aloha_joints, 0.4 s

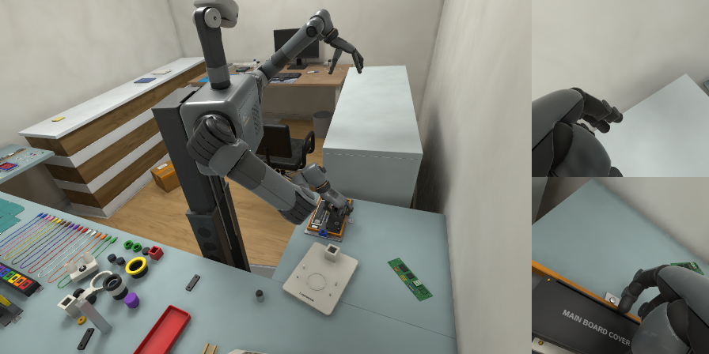R joints 47 9 -100 84 16 -89 128, 406 94 34, -2 1 -100, 92 -38 -2, 30, tips 17 15 110, 27 78 110, 6 44 67, -13 41 59. L joints -17 76 51 126 85 -91 21, 427 456 525, 0 0 -100, -100 0 0, 96, tips 17 13 122, 29 -106 123, 6 -107 125, -18 -107 121. Torso joints 790. Base. Camera 386 -788 877, -24 78 -58, 97 20 -12
[-0.296, 1.326, 0.885, 2.191, 1.476, -1.585, 0.364, 1.00, 0.017, 0.013, 0.122, 0.029, -0.106, 0.123, 0.006, -0.107, 0.125, -0.018, -0.107, 0.121, 0.823, 0.151, -1.746, 1.473, 0.274, -1.549, 2.239, 0.31, 0.017, 0.015, 0.110, 0.027, 0.078, 0.110, 0.006, 0.044, 0.067, -0.013, 0.041, 0.059, 0.790, 0.000, 0.000, 0.000]

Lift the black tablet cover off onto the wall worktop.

[-0.296, 1.325, 0.887, 2.194, 1.477, -1.586, 0.365, 1.00, 0.017, 0.013, 0.122, 0.029, -0.106, 0.124, 0.006, -0.107, 0.125, -0.018, -0.107, 0.121, 0.831, 0.167, -1.728, 1.521, 0.273, -1.587, 2.229, 0.15, 0.020, 0.045, 0.099, 0.025, 0.050, 0.097, 0.006, 0.045, 0.064, -0.013, 0.042, 0.058, 0.790, 0.000, 0.000, 0.000]
